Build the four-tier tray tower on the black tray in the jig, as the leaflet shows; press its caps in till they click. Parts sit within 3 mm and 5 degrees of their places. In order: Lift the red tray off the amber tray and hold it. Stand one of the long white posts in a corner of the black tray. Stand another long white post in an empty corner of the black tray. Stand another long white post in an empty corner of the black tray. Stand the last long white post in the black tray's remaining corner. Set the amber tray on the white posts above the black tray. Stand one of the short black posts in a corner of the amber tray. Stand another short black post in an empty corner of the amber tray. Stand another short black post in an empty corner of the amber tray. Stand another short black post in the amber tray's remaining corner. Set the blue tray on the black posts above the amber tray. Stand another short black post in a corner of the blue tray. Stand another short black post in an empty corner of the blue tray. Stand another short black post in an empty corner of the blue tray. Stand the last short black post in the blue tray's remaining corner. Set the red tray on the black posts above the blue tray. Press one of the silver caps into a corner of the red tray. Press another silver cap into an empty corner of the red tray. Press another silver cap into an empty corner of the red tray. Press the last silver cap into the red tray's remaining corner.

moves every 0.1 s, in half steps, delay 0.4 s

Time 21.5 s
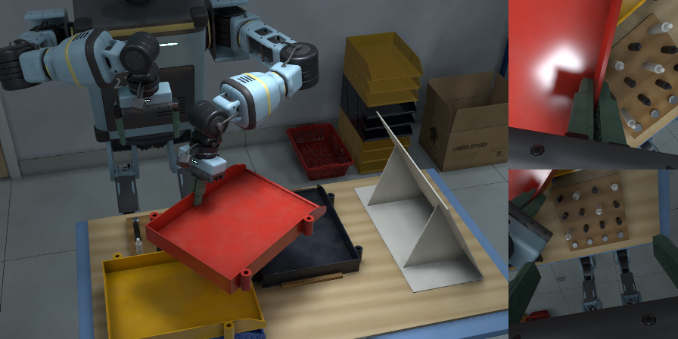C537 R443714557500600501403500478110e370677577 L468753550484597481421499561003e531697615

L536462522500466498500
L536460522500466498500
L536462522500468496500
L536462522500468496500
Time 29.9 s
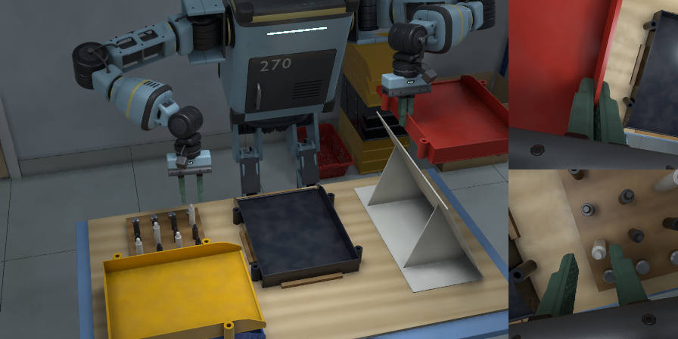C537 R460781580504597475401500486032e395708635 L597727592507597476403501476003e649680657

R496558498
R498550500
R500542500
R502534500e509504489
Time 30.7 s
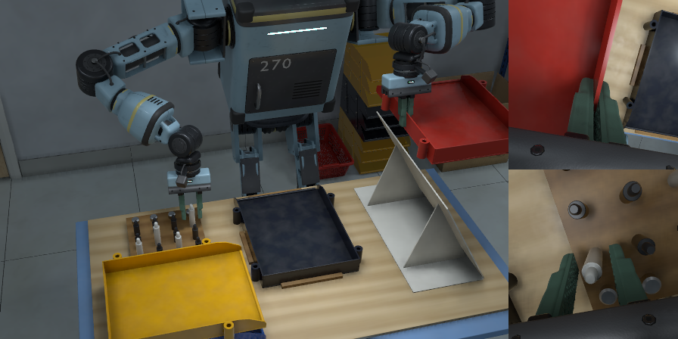C537 R460796580503597475401500486032e397713633 L597727592507597476403501476003e649680657

hold
R500500500500500500500
hold
R500496500
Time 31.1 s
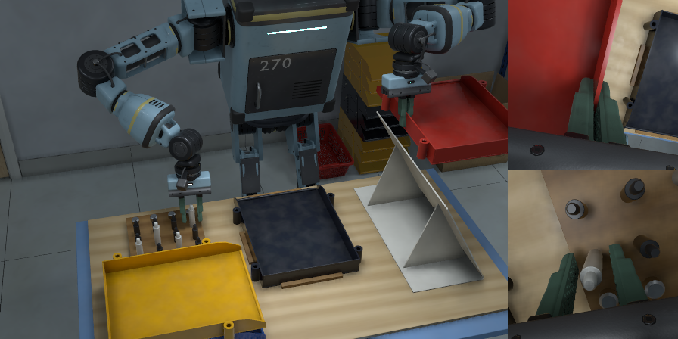C537 R460797580504597475401500486032e398713632 L597727592507597476403501477003e649680657

R500482500
R502462500
R511436489
R522420476
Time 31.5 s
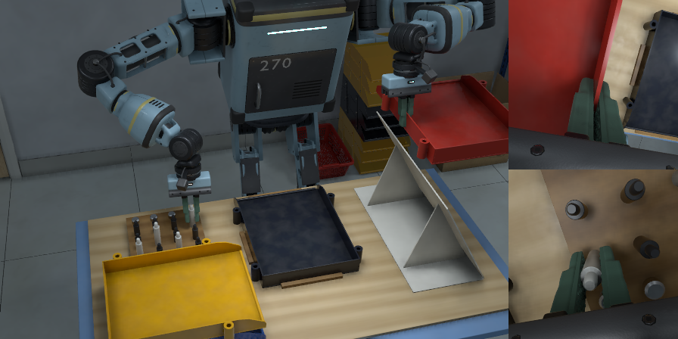C537 R460797580503597474401500486015e398712632 L597727592507597476403501477003e649680657

R542432456502496500500
R560454438500492500500
R569476427500492500500
R571490425500494500500e571496431
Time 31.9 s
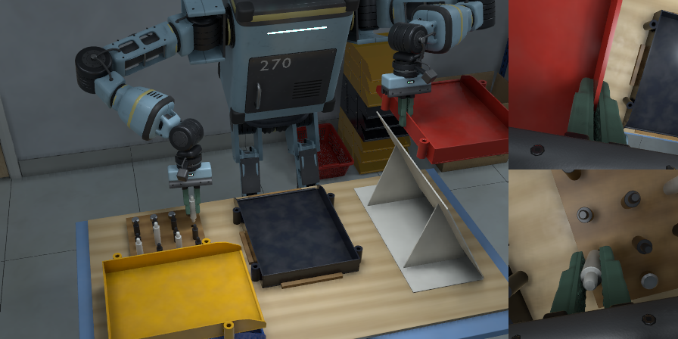C537 R461786578504596474401500486015e397710632 L597727592507597476403501477003e649680657

R573496424500494500500
R573496424498494500500
R573498424498492500500
R573498422498492500500
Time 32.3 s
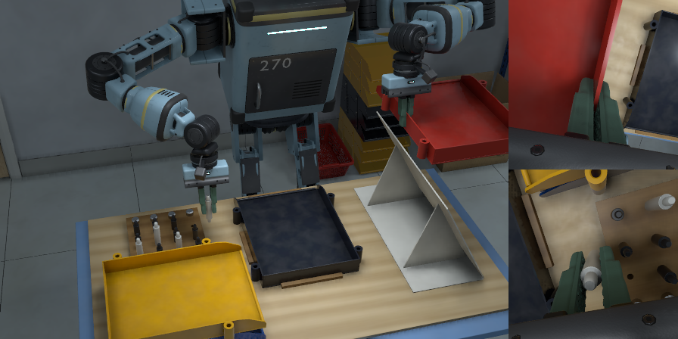C537 R475778564505597475402500482015e406709621 L597727592507597476403501476003e649680657

R571508425498494500500
R564522433500494500500
R542532456
R520534478498498498500
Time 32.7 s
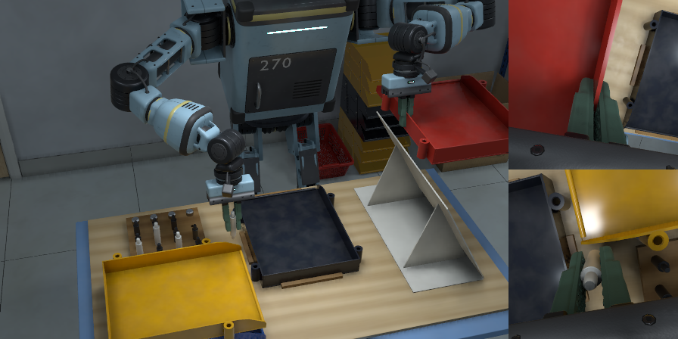C537 R491777548506597476403500476015e424709608 L597727592507597476403501476003e649680657

R503522492
hold
hold
hold
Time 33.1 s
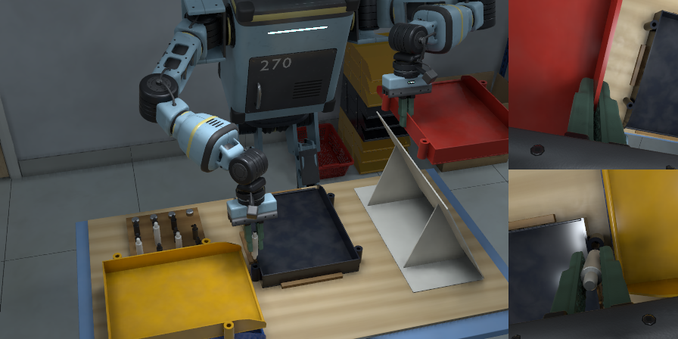C537 R503783535507597476404500473015e443714600 L597727592507597476403501477003e649680657

R500510500
R498516500
R498520500
R500520500
R500520500
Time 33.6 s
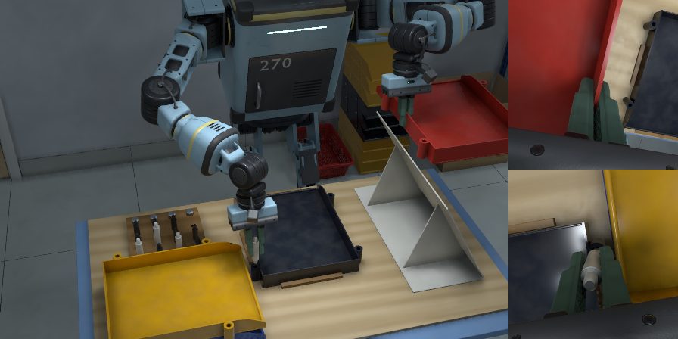C537 R503784535507597475404501473015e443714600 L597727592507597476403501477003e649680657

R500516500
R500510500
hold
hold
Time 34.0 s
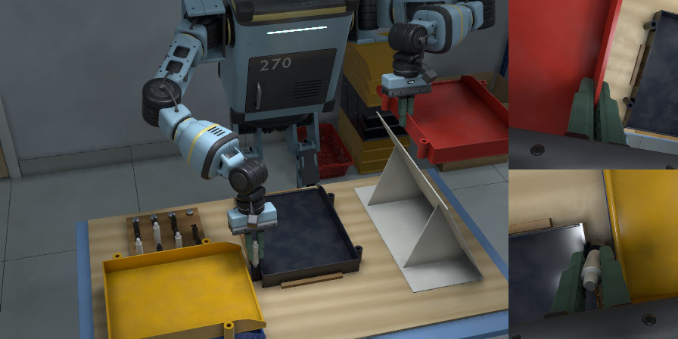C537 R503789535507597475404500473015e444717600 L597727592507597476403501476003e649680657

hold
R500504502500500500517
hold
R500502500
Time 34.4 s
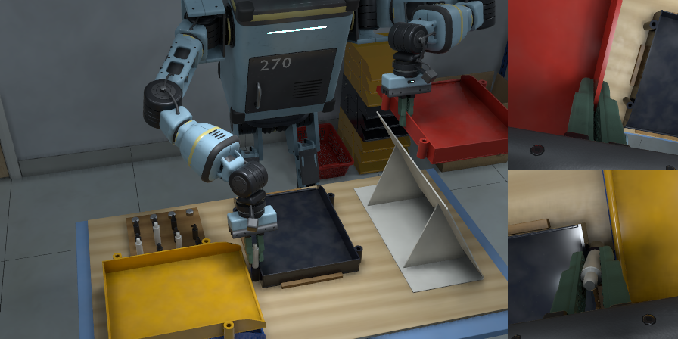C537 R503790535507597475404500473015e444717600 L597727592507597476403501476003e649680657

hold
R500490500
R500476500
R498450500
R496424502
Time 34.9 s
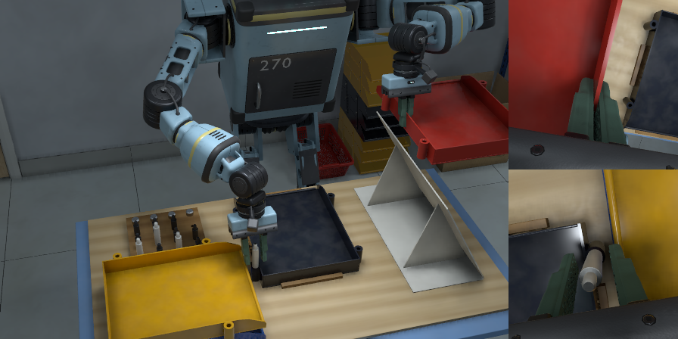C537 R503790535507597475404500473032e444717600 L597727592507597476403501476003e649680657

R483416508
R459424516500502502500e453456511
R434450523500506502500e436466521
R417482530502508500500
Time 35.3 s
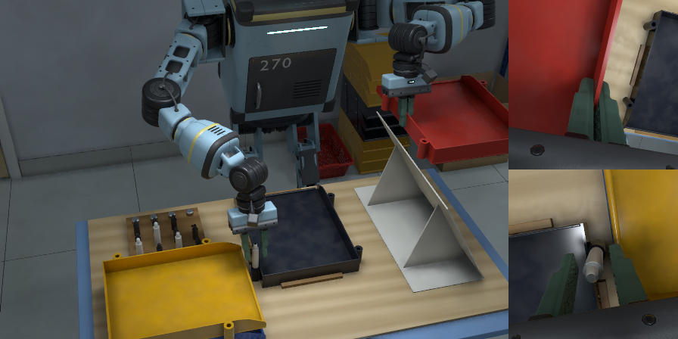C537 R503785535507597475404500473032e443715600 L597727592507597476403501477003e649680657

R409506533502508500500
R409518533500508500500
R409524535500508500500
R409524535502508500500
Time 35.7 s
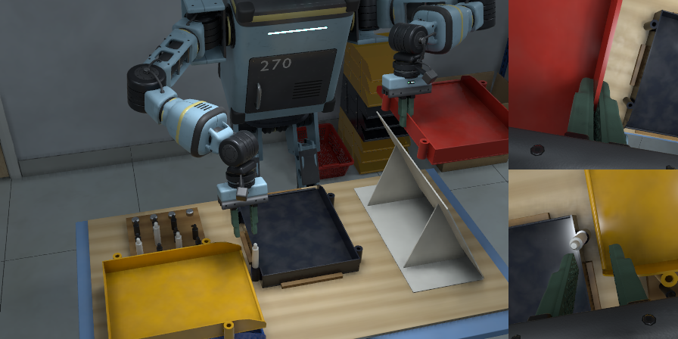C537 R494769538506597475403499475032e433706603 L597727592507597476403501477003e649680657

R411524533502508500500
R413528531500508500500
R430532525500506500500
R457530516
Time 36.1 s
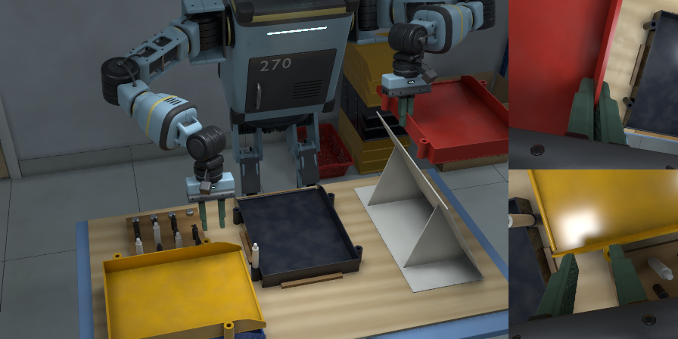C537 R474772545505597474402500481032e416707612 L597727592507597476403501477003e649680657

R481522508
R492510503
hold
hold
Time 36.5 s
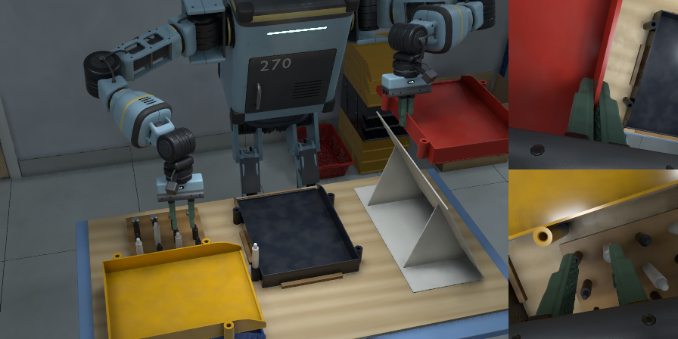C537 R456778552504597474401500486032e404708623 L597727592507597476403501477003e649680657

R500526500
R498552500
R498558500e509512491
R500550500
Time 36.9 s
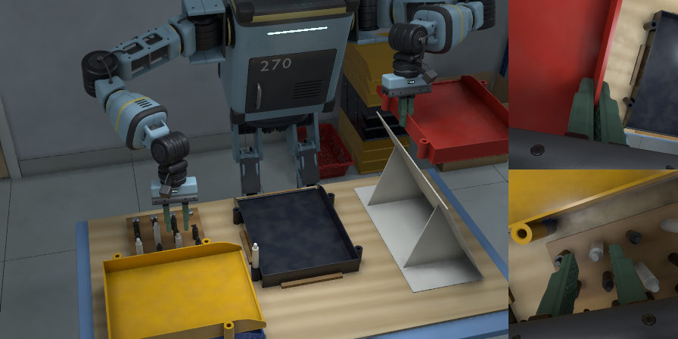C537 R454781553503597475401500486032e403709625 L597727592507597476403501476003e649680657

R500542500
R500536502
R500520498
hold
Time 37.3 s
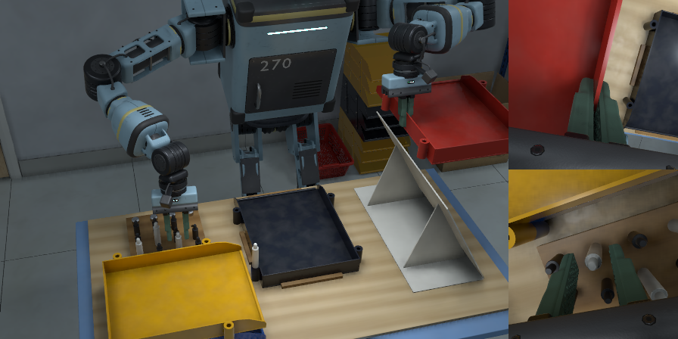C537 R453790553503597475401500486032e404712623 L597727592507597476403501476003e649680657

hold
R500498502500500500468
hold
R500500500
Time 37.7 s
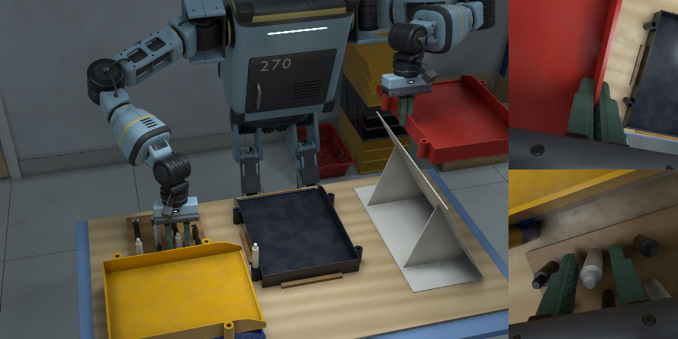C537 R453797553503597475401500486032e406714622 L597727592507597476403501477003e649680657

hold
R500496500
R500480500
R502458500
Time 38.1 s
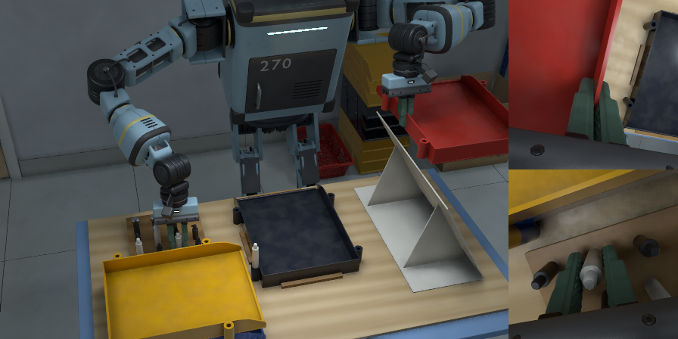C537 R453797553503597475401500486015e406714622 L597727592507597476403501477003e649680657

R514430501
R534414501
R562420500500496500500
R586440499500490500500
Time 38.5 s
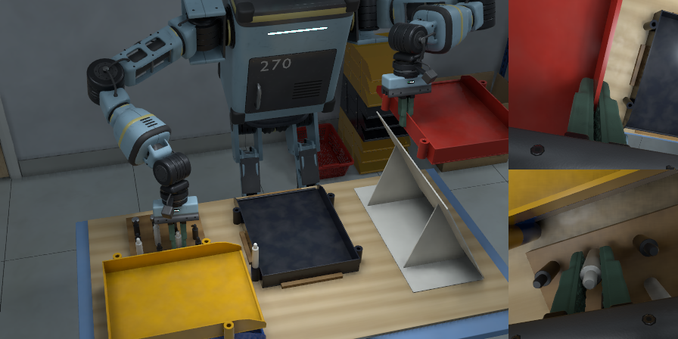C537 R453794553503597475401500486015e405713623 L597727592507597476403501477003e649680657

R600462496500486500500e550486455
R606482497500484500500e561490450
R610494497500484500500
R610504499500486500500
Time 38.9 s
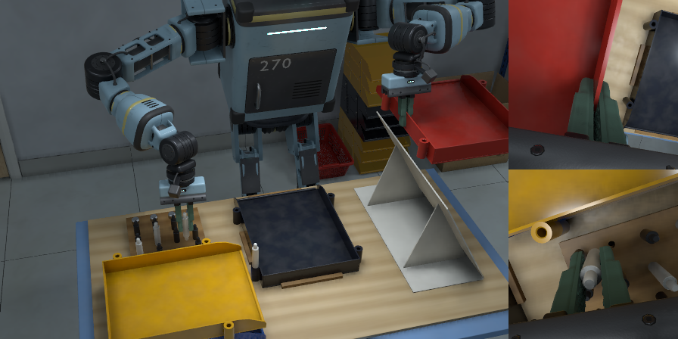C537 R464777553504597474401500484015e408708619 L597727592507597476403501476003e649680657

R610506499500488500500
R610508499500486498500
R610508497500486498500
R610508497500488500500
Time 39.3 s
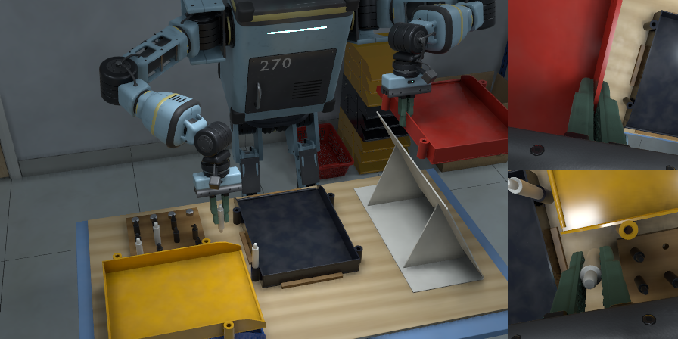C537 R484774552506597475403500474015e419707611 L597727592507597476403501476003e649680657

R610508499500488500500
R610508499498486500500e597504480
R610508499498486498500e599504486
R610508497500486498500
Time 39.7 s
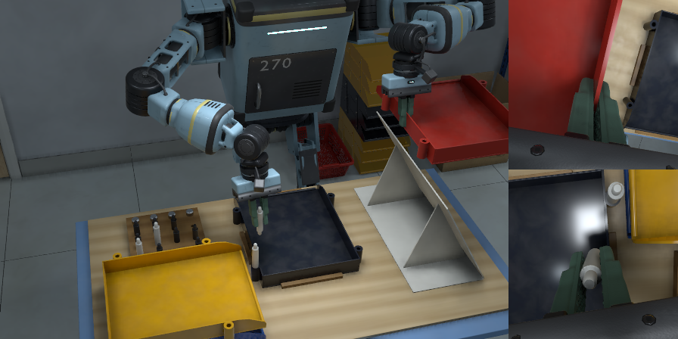C537 R509775552509597476406500465015e436709602 L597727592507597476403501476003e649680657

R610512499500486500500
R610512499498484500500
R610512497498484498500
R602516498498488498500
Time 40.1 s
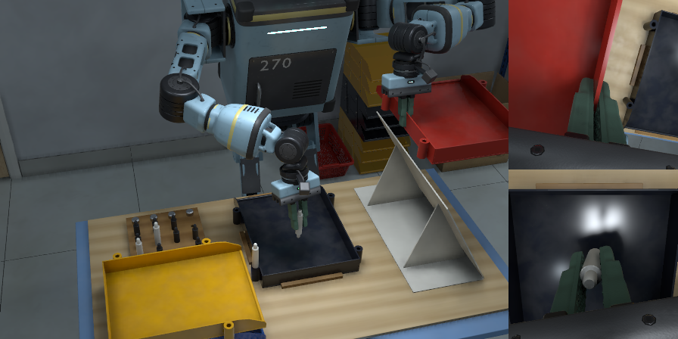C537 R536777551512597478411500454015e464711597 L597727592507597476403501476003e649680657

R576520498498494500500
R544520498
R518512498
hold
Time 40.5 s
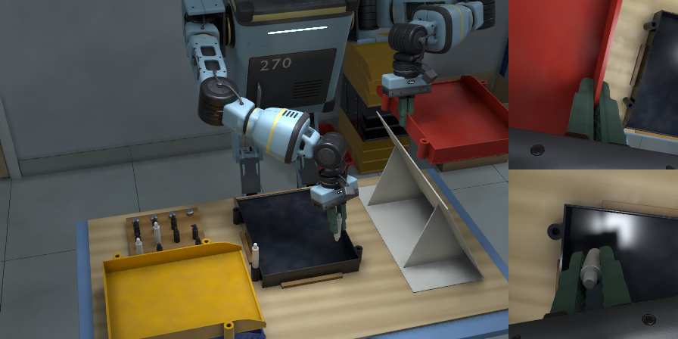C537 R558780551514597479416501445015e482714599 L597727592507597476403501476003e649680657

R498500498
hold
R500502500
R500508500502500500500
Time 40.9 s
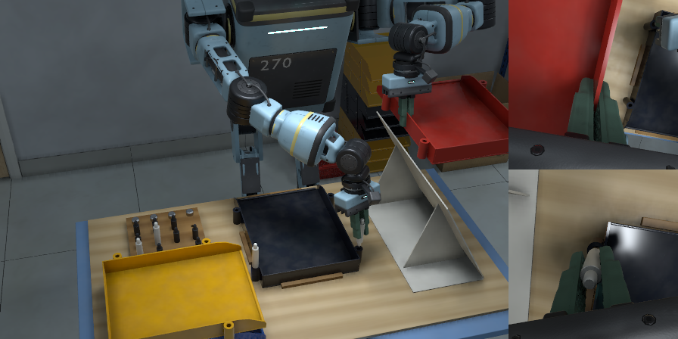C537 R569784551515597479418500443015e497717604 L597727592507597476403501476003e649680657

R500516500
R500518500
R500518500
R500520500
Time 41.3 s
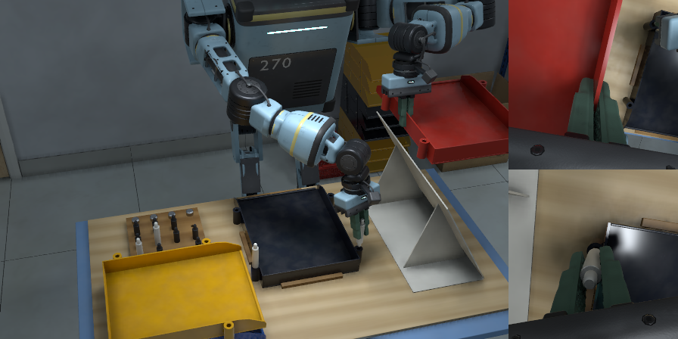C537 R569784551515597479418500443015e497717604 L597727592507597476403501477003e649680657

R500520500
R500510500
hold
hold
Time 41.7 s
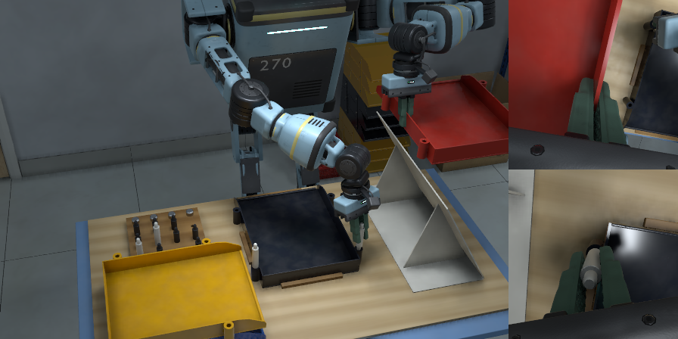C537 R569788551515597480418501443015e498719605 L597727592507597476403501476003e649680657

R500504500500498500517
hold
R500500500500500500500
hold
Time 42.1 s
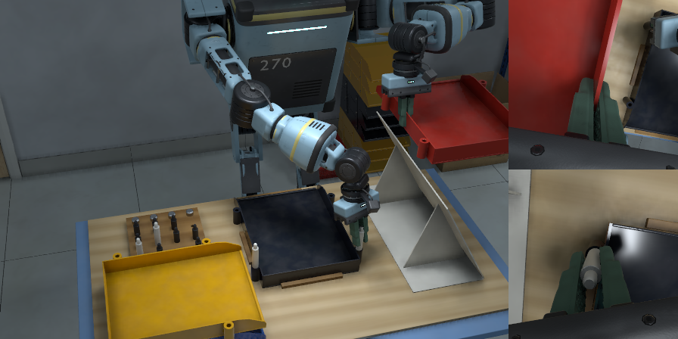C537 R569790551515597479418500443015e499720606 L597727592507597476403501476003e649680657

R498488500
R498472500
R498442500
R496414502
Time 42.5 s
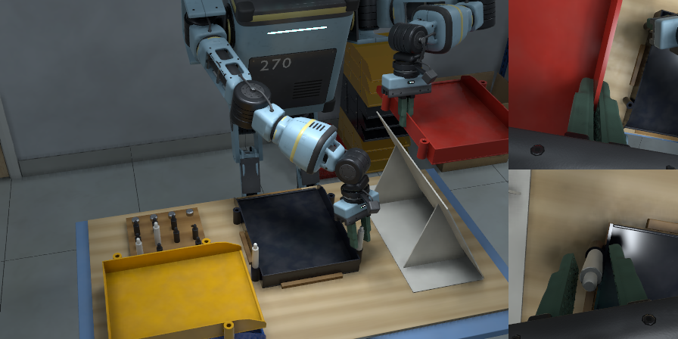C537 R569790551515597479418500443032e499721606 L597727592507597476403501477003e649680657

R478404502
R452410505
R424430506502504500500
R404454508502512500500
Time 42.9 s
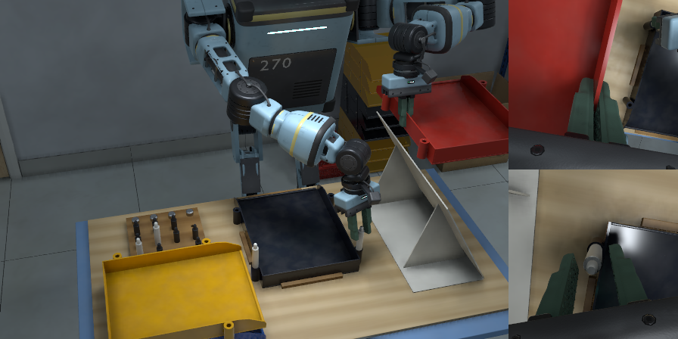C537 R569781551515597479418500443032e497717604 L597727592507597476403501477003e649680657

R392478509500516500500
R391496511500514500500
R391508511502512502500
R388516509502512502500
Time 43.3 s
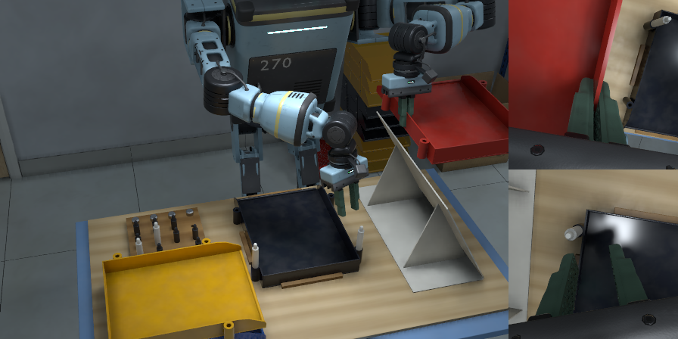C537 R557764552515597479417501445032e482706598 L597727592507597476403501477003e649680657

R388520509502512500500
R389518511502512500500
R391516511500512502500
R393516511500512502500
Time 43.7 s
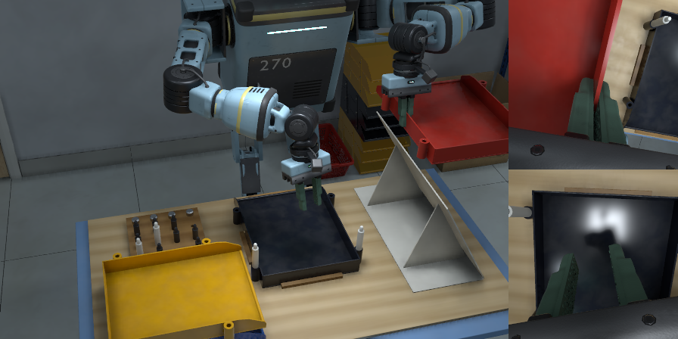C537 R530763554512597477411500455032e453704597 L597727592507597476403501477003e649680657

R393518511502510500500
R390518509500510500500
R392516509500512500500e422498546
R393516511500512500500
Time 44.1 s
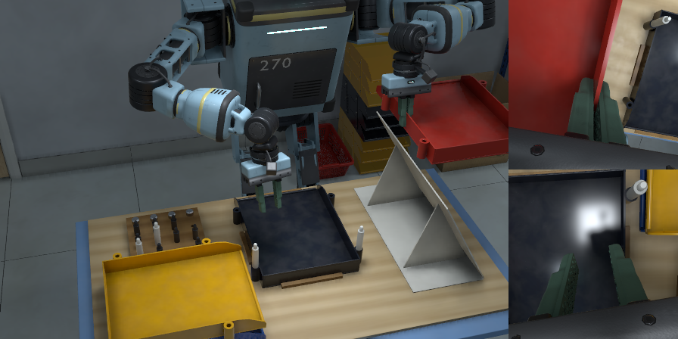C537 R509766556510597476407500462032e436705602 L597727592507597476403501477003e649680657

R393516511500512500500
R392516509500512500500
R392518509500512500500
R390520509502514502500
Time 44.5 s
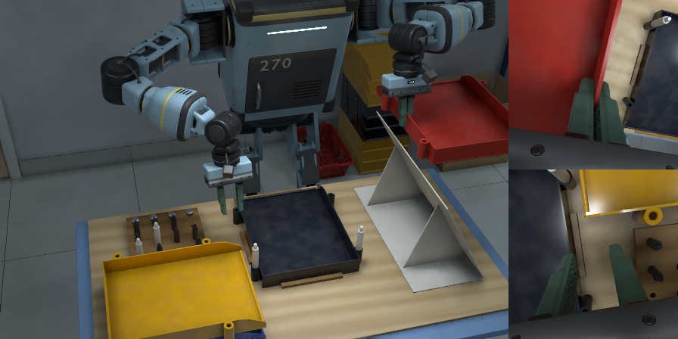C537 R485770558508597475405500470032e418706611 L597727592507597476403501477003e649680657

R392520509502514502500
R394522509500512500500
R412526509500508500500
R442526506
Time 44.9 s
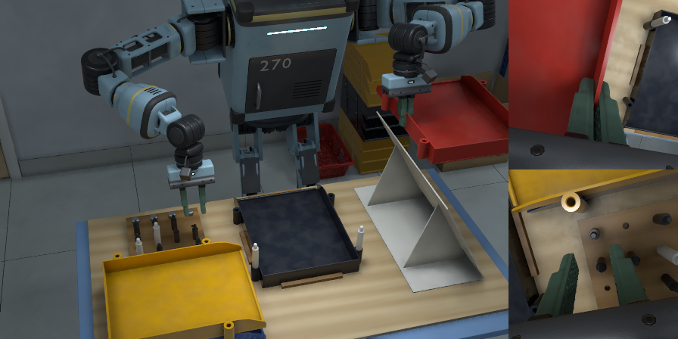C537 R461774560506597475402500479032e403707624 L597727592507597476403501477003e649680657

R470518503
R490508501
hold
R500500500
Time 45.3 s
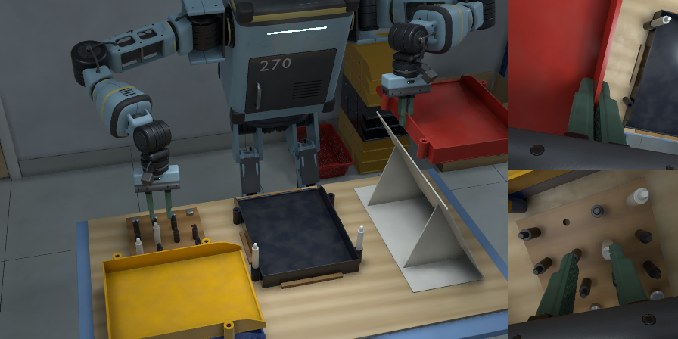C537 R440780562504597475401500486032e394708637 L597727592507597476403501476003e649680657

hold
R500514500
R500540500498500500500
R500556500
R498556500e509508487
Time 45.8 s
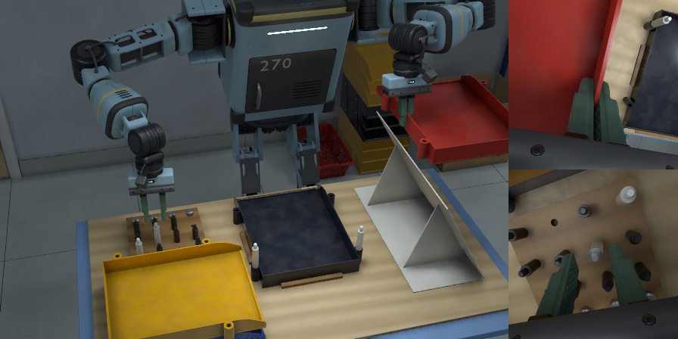C537 R438781562503597475401500486032e393708638 L597727592507597476403501476003e649680657

R498548500
R500538500
R500528502
hold
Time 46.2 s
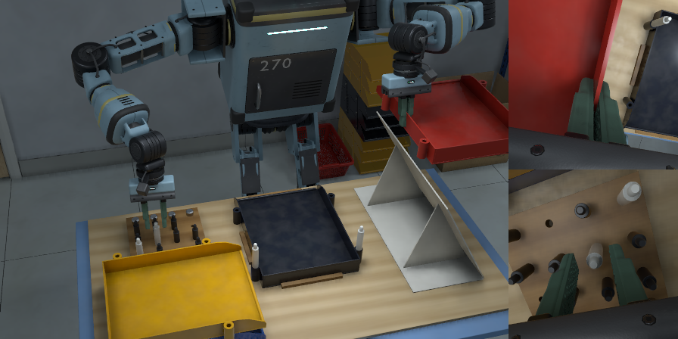C537 R438788562503597474401500486032e394710636 L597727592507597476403501476003e649680657

R500502500
R500500500500500500468
hold
hold
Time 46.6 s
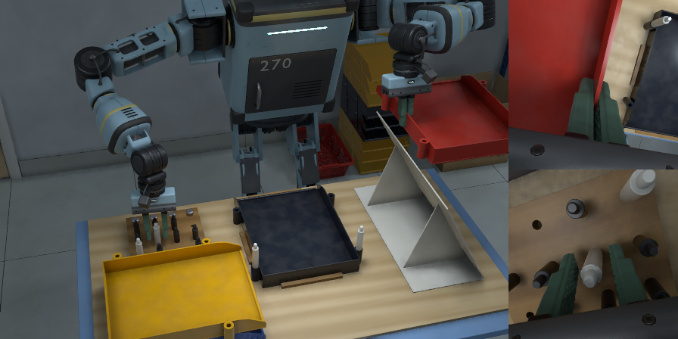C537 R438797562503597474401500486032e396712634 L597727592507597476403501477003e649680657

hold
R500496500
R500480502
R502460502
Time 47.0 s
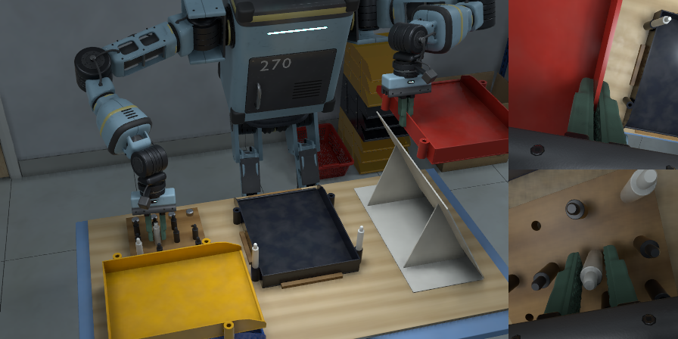C537 R438797562503597474401500486015e396712634 L597727592507597476403501477003e649680657

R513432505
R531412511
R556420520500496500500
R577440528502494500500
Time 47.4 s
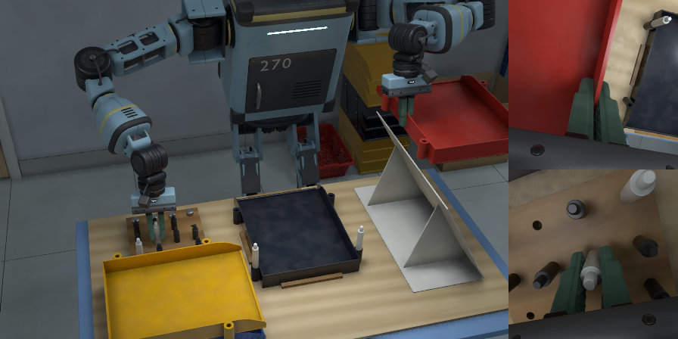C537 R438795562503597474401500486015e395711635 L597727592507597476403501476003e649680657

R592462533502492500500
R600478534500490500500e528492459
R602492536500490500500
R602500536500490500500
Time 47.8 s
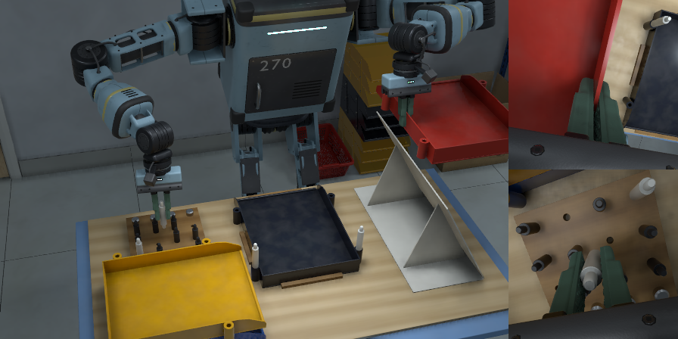C537 R445779565504596474401500485016e394708636 L597727592507597476403501477003e649680657

R602506538500490500500
R602508538502490498500
R602508536502490498500
R602508536500492500500e573506442
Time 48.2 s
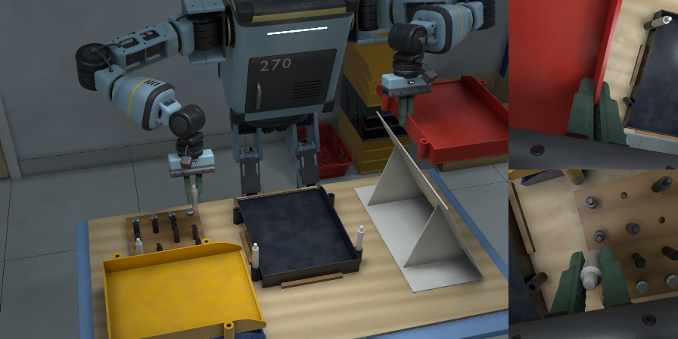C537 R467773572505597474402500479015e400706628 L597727592507597476403501476003e649680657

R604508538500492500500e581504444
R604506536500490500500
R602508536500490500500
R600508536500492498500
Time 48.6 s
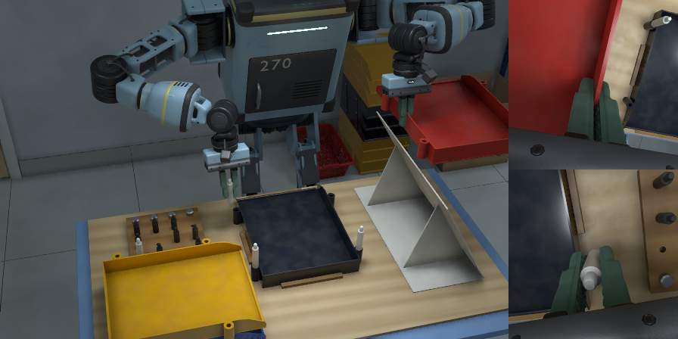C537 R492775581508597476404500471015e416709613 L597727592507597476403501476003e649680657

R602508536500492498500
R602508536500490500500
R602510538500490500500
R602510538500490500500
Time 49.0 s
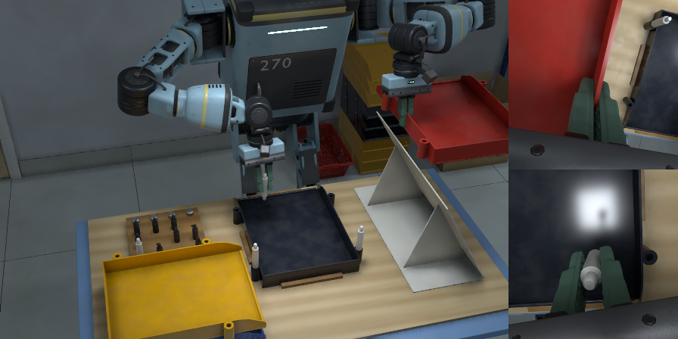C537 R515777589509597476407500464015e436712602 L597727592507597476403501476003e649680657

R600512534500490498500
R596516533500490498500
R571520525
R542520516
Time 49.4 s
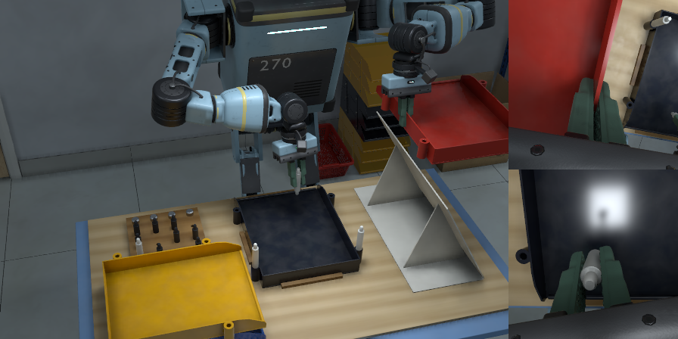C537 R535779596511597477409500459015e453715598 L597727592507597476403501476003e649680657

R517512506
hold
hold
hold
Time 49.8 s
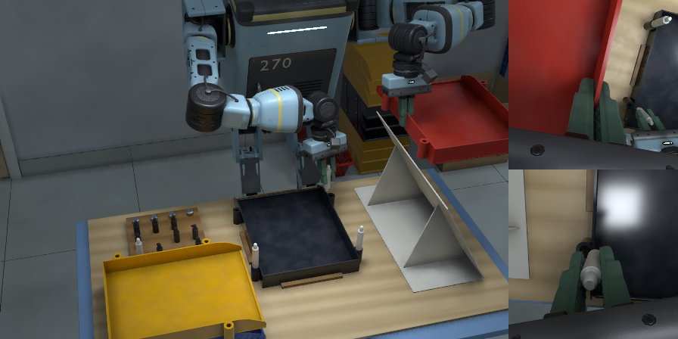C537 R555782603512597478412500453015e473718598 L597727592507597476403501476003e649680657

R500508500
R500518500
R500520500498500500500
R500518500
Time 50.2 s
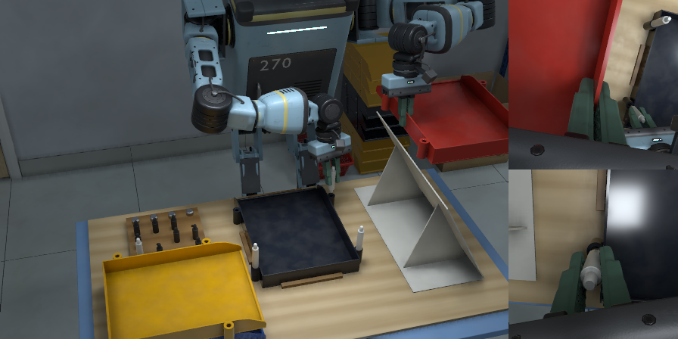C537 R557784604513597477412501453015e475719599 L597727592507597476403501477003e649680657

R500518502
R500520500
R500512500
hold
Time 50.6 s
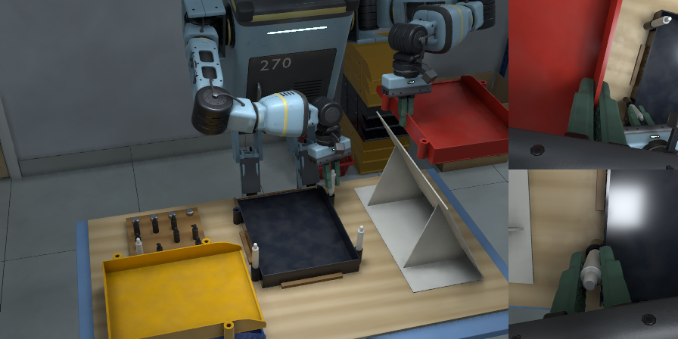C537 R557787604512597477412500453015e475721599 L597727592507597476403501476003e649680657

hold
R500502502500500500517
hold
R500502500
